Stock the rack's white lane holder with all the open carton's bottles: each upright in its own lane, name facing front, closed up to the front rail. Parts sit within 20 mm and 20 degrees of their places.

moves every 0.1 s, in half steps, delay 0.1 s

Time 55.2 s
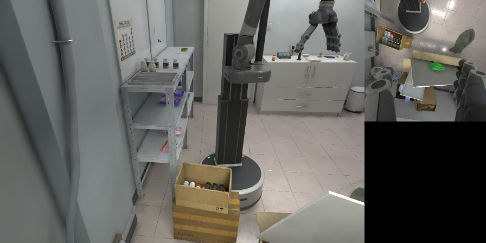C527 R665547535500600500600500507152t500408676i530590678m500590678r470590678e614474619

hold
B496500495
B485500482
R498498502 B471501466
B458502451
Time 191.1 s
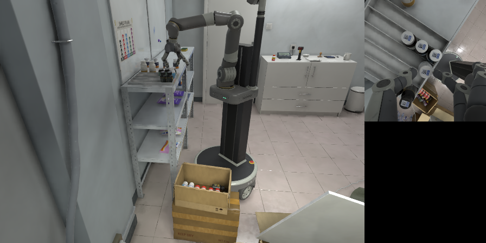C527 R477592661490596526592500538039t500468676i530614665m500530678r470616664e583520638

R514476401497472492500e506500502
R522492381497468490500r500502498e506498504
R530500376497462488500e507498507
R540502377495456488500e509496511
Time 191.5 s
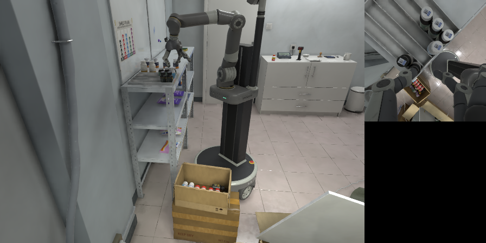C527 R481586638490597522581494559040t500468676i530625657m500531678r470624657e585520638

R550504382495450488500e513496515
R555508384495444488500e509496519
R557522386495438486500e500494524
R555534392495436486500e490492527
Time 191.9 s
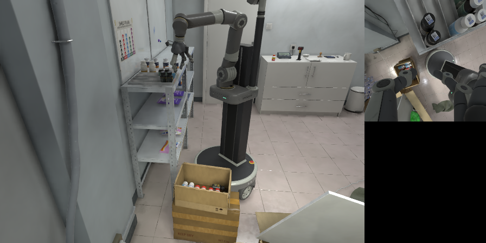C527 R492587612492598517551490586040t500468676i530625657m500531678r470625657e588519640

R550550400495432488500e482494521
R546562407495430490500e484498505
R539570413495430490500e489504483
R532574420495432492500
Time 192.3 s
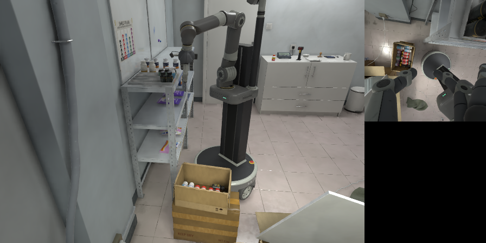C527 R503599590494599511500489599040t500468676i530625657m500531678r470625657e585518643

R527578434494432494500
R522580446494430494500
R517584457494430494500
R513588463494430496500
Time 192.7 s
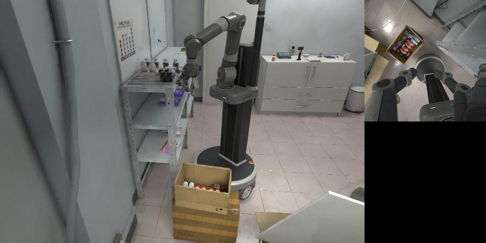C527 R509616576496600507449492585040t500468676i530625657m500531678r470625657e584521635

R513588467494430498500
R515588469494430498500
R513588469494430498500
R511588469494430498500
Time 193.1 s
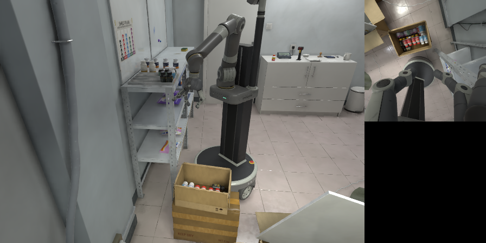C527 R513636568497600502412496547040t500468676i530625657m500531678r470625657e582524627

R513588469494432500500
R513588469494432500500
R512586471494430502500
R510586471494430502500
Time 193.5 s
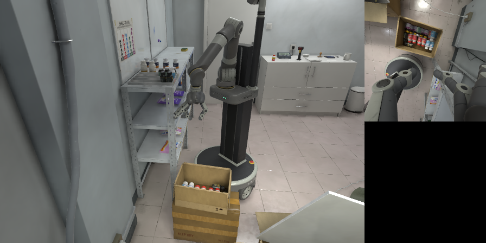C527 R516655560498600498400498495040t500468676i530625657m500531678r470625657e577528618

R510580473494430502500e471526464
R510576473494430502500
R512572475494430504500
R510570477494430504500
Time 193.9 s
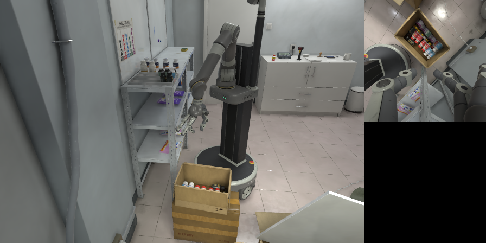C527 R519672553499600495417497444040t500468676i530625657m500531678r470625657e571534610

R510568479494430506500
R510568479494432506500
R512568479496432506500
R510570477496430506500
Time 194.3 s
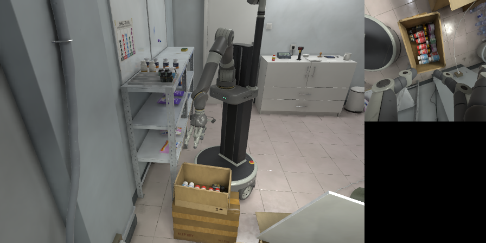C527 R523687548500600491457492410040t500468676i530625657m500531678r470625657e562540604

R510568475494430506500
R510568477493430507500
R510568477493430507500
R512568477495430508500
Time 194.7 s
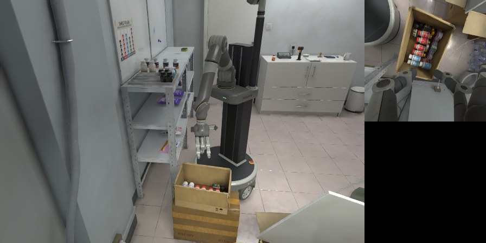C527 R525702542501599488511488401040t500468676i530625657m500531678r470625657e552549599

R512568477495432508500
R512566477493432509500
R512566477493432509500
R512568477493432509500
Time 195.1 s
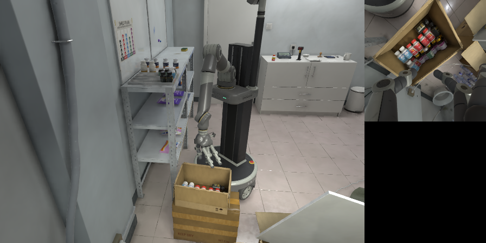C527 R528717537501599486560488421040t500468676i530625657m500531678r470625657e543561593

R512568475493432509500
R512570477493434509500
R512582481495444510500
R507594487495460508500
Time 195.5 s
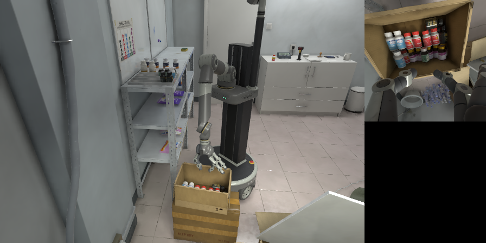C527 R531733532503599483592491462040t500468676i530625657m500531678r470625657e537575588

R505596492496478504500
R500590498
R500588500
R502586500
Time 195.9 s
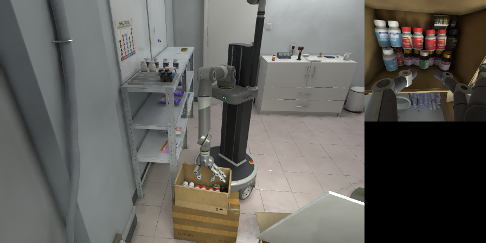C527 R532753530503598482597493476040t500468676i530625657m500531678r470625657e534593583

R506574500
R508554499
R506530500
hold
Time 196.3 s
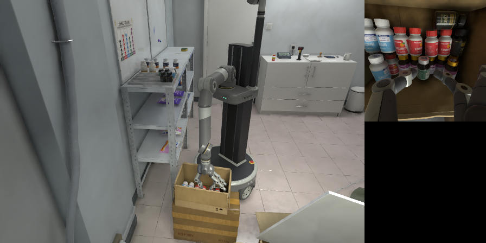C527 R533768529503598482597493476040t500468676i530625657m500531678r470625657e535608581

hold
hold
R500522500
R500542500
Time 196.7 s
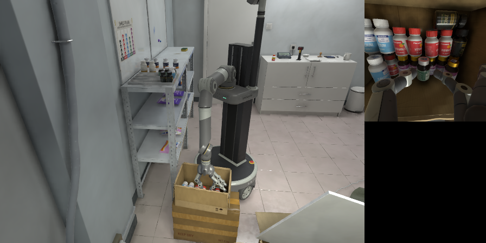C527 R533769530503598481597493475040t500468676i530625657m500531678r470625657e536609580

R500550502
R500544502
R500534502
R500524500
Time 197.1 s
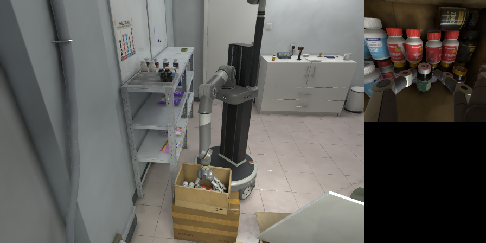C527 R533779530503598482597493475040t500468676i530625657m500531678r470625657e536619580

R500520500
R500518502
R500510500
hold
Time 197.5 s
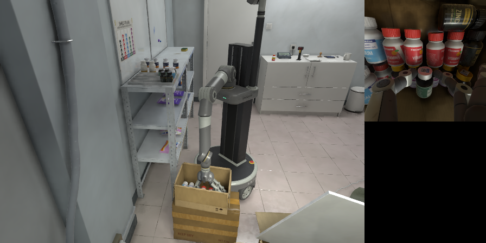C527 R533783530503598482597493475040t500468676i530625657m500531678r470625657e536624581

hold
hold
Rt500505500m500495500
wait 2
Rt500499500m500495500
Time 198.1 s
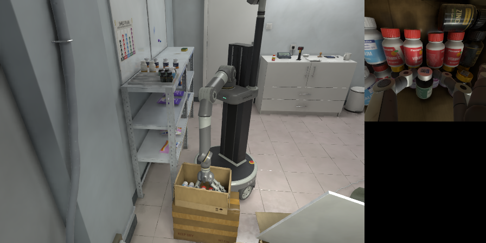C527 R533784530503598481597493475036t500469676i530625657m500529678r470625657e536624581

Rt500501500m500498500
Rt500503499i500496504m500496499r500495504
R500488500502500500500i500494505r500493506
R500466498506500500500t500505499i500493506m500496499r500493506e509470491
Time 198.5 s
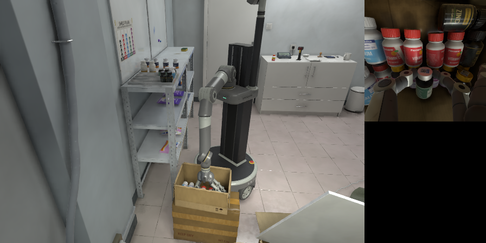C527 R533783530503598481597493475033t500470676i530624658m500526678r470624657e536624581

R498454494516500499500t500504499i500495504r500493505e517466487
R497454490526498498500i500495504r500493505e519478489
R497454486532498497500r500494504e527494486
R497452486534500497500i500497502r500496503e531506484
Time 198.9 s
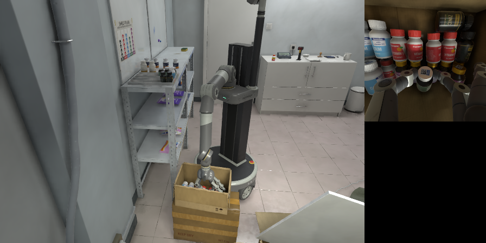C527 R533775529503600492597495475032t500471676i530617664m500526678r470615665e539618579

R498438480534500497500
R494422473530500496500i500498501
R494406471518500499500i500497502
R495400482504500502500
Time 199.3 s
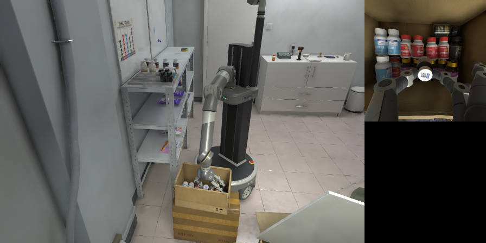C527 R532762525506599516597498475031t500471676i530613666m500526678r470611667e544618576

R499396492490500503500
R498396500482500505500
R500406502479500506500
R502426504482500505500
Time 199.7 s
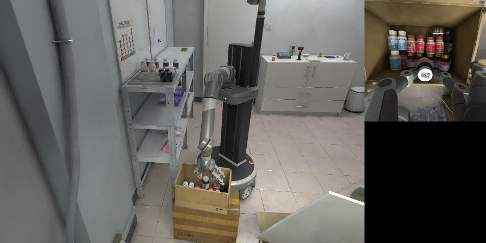C527 R531740523503599510597500475031t500471676i530611668m500526678r470611668e544595578

R502450502488500503500
R500478500
R500496500
hold
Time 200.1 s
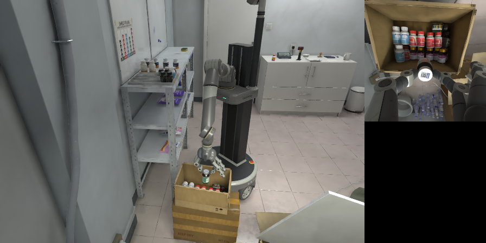C527 R532728523500600500597500475031t500471676i530611668m500526678r470611668e545581582

hold
hold
hold
hold
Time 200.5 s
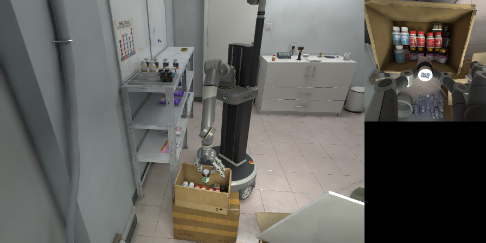C527 R531728523500600500597500475031t500471676i530611668m500526678r470611668e545581582

hold
hold
hold
hold
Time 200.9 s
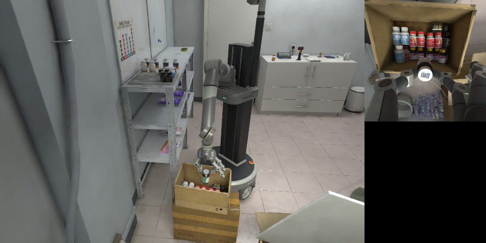C527 R531729523500600500597500475031t500471676i530611668m500526678r470611668e545581582

hold
hold
hold
R493474511500506500500
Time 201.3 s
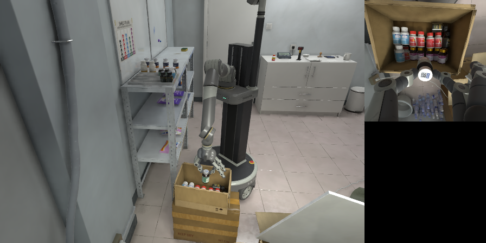C527 R531729523500600500597500475031t500471676i530611668m500526678r470611668e545581582

R486444523498514500500t500505499i500498501m500491497r500498501
R477414532498520500500t500508498i500495503m500488496r500493504
R473398542498526500500i500492505r500492505
R470388546498528500500i500492505m500488496r500492505
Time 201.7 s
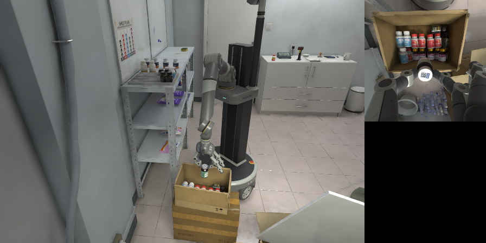C527 R529718527500600499594500466030t500472676i530609669m500525678r470608669e544571587

R470382550500530498500i500492504r500492504
R470382550500530498500r500493503
R470382550500530498500i500495502r500494503
R470380550500530498500i500496502
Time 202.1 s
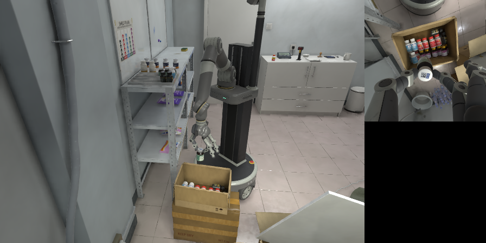C527 R523696536500600497586498448030t500472676i530600674m500525678r470600674e545550602

R468380550500530498500
R470382548500532496500
R470382550500538496500
R470382550500546496500
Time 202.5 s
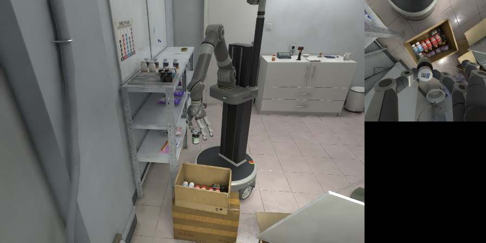C527 R516666548500600495569496428030t500472676i530596676m500525678r470595676e550534619

R472382550500552496500
R472380550500558496500
R472380552500562496500
R472380550500562494500
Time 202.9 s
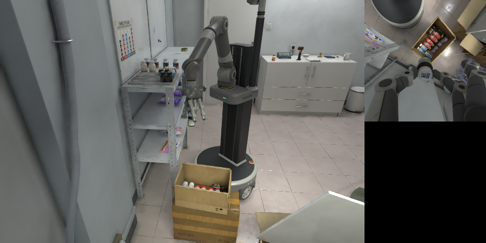C527 R510641559501600493537493407030t500472676i530595676m500525678r470595676e559524635

R472382550498564494500
R470386554500566494500
R469388560501568492500
R467400566501570492500
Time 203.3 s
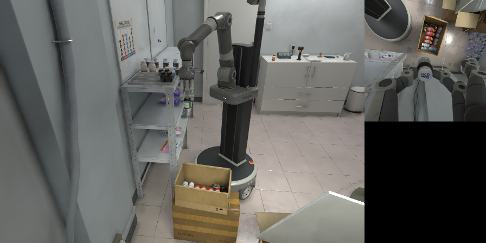C527 R503615571501600491489491401030t500472676i530595676m500525678r470595676e566519648

R462410569501570492500
R462418573501570492500
R462424573501572492500
R462428573501572492500
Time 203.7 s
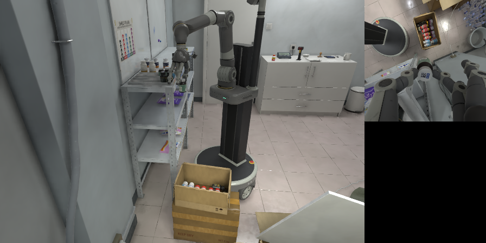C527 R496595586501599489440492421030t500472676i530595676m500525678r470595676e571517656

R460432573501570492500
R460438575501570492500
R460446575501570490500
R460452573499570490500
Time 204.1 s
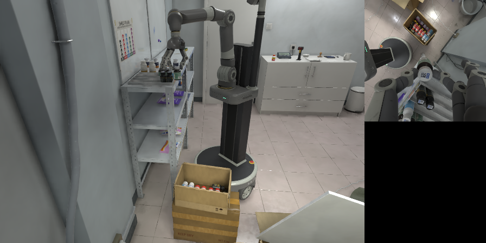C527 R488580602501599488407497464030t500472676i530595676m500525678r470595676e572516661

R458458571501570492500
R458466571501570492500
R458476571501570490500
R458486573501570490500
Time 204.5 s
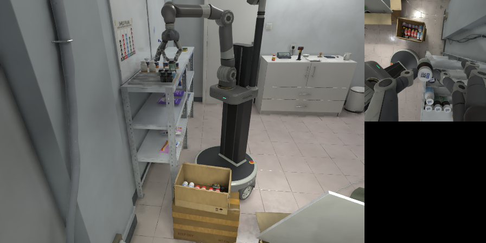C527 R479571618501599487402503517030t500472676i530595676m500525678r470595676e570517661

R460494571501568490500
R460498569501568490500
R458500569501570492500
R460500569501570492500
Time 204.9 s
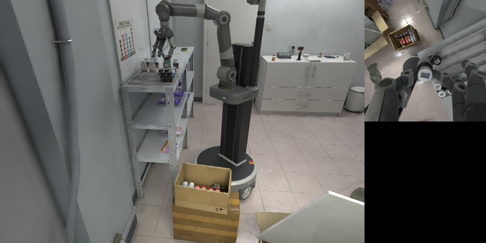C527 R470569634502599486425511565030t500472676i530595676m500525678r470595676e564517660

R460498569501568490500
R460500569499568490500
R460502569501570490500
R464502569501570490500
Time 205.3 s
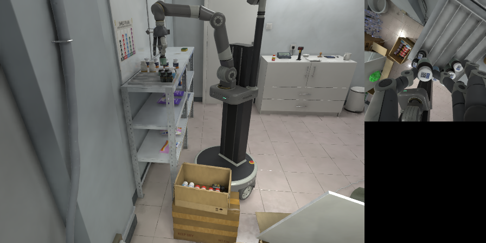C527 R461569649502599485470515594030t500472676i530595676m500525678r470595676e556519659

R467502568501568490500
R465504567501568490500
R465504567501570490500
R467504566501570490500e446520494
